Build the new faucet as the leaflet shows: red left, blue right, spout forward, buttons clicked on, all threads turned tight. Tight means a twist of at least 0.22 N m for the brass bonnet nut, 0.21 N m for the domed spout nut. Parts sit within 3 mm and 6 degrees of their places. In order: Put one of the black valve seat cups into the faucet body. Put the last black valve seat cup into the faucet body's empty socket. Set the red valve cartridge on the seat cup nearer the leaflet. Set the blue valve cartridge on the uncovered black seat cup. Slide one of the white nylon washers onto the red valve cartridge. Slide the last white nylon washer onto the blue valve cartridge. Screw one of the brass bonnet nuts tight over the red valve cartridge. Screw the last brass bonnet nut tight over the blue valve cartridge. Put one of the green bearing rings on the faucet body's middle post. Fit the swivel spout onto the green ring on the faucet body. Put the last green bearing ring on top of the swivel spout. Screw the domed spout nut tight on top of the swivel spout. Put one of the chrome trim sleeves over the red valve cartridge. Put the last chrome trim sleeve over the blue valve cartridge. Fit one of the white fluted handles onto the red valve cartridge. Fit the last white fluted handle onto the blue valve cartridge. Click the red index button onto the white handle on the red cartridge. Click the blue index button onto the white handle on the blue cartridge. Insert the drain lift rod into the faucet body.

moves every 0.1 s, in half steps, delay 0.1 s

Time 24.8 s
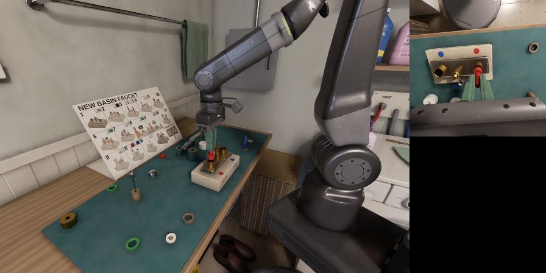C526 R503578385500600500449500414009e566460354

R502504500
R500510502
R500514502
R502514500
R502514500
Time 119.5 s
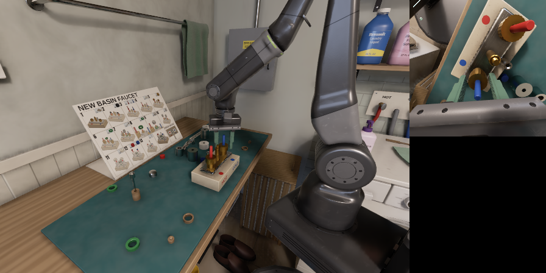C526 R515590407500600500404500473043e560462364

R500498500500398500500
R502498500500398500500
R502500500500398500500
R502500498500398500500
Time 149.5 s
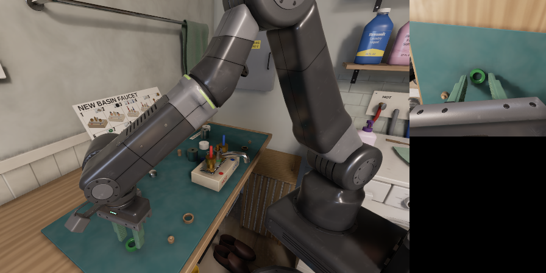C526 R453609323500600500407500536041e518484327

hold
hold
R502498500500498500484
hold
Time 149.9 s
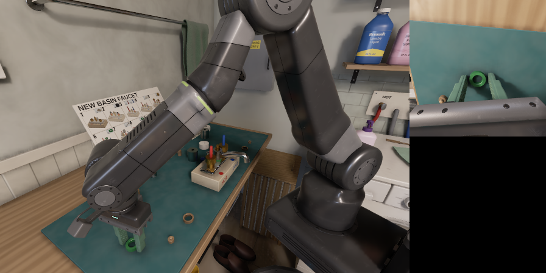C526 R453610322500600500407500536041e518485327

hold
hold
hold
hold
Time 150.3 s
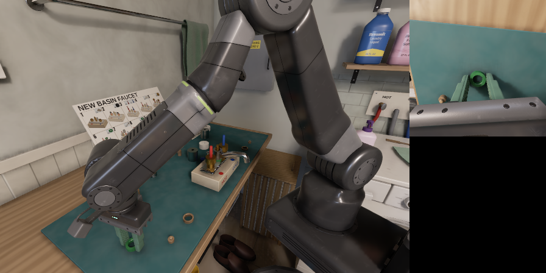C526 R453610322500600500406500535031e518485327

hold
R502498502500500502492
hold
hold
hold
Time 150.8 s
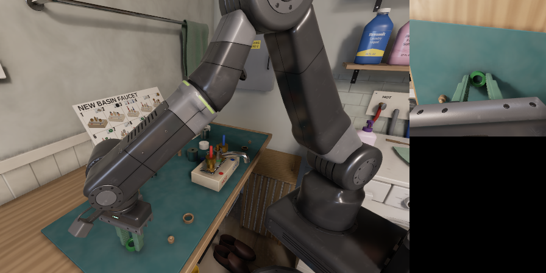C526 R453610323500600500406499535031e518485327

R504480502498496500500
R507458509498490500500
R520438526500484500500
R534430543502480500500
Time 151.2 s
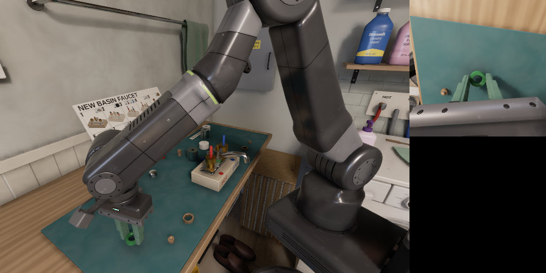C526 R455602325500600500404500528031e523480330

R545430557500480500500
R550436565500480498500
R553444571500480498500
R555450572500480500500
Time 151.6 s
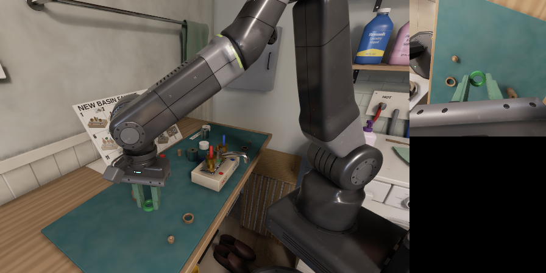C526 R465588339500600500401500513031e537470339

R559454574502480500500
R559456576502480500500
R559460578500480500500
R561464578500480498500
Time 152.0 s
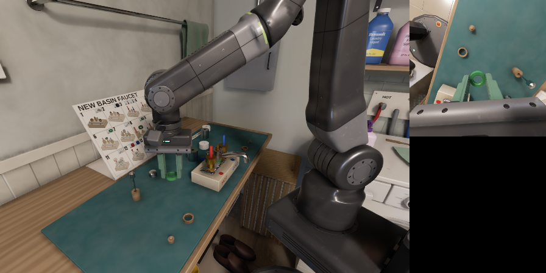C526 R478578355499600499400499497031e552464346

R561466580502480498500
R561470580502480500500
R563474580500480500500
R562478582500480500500
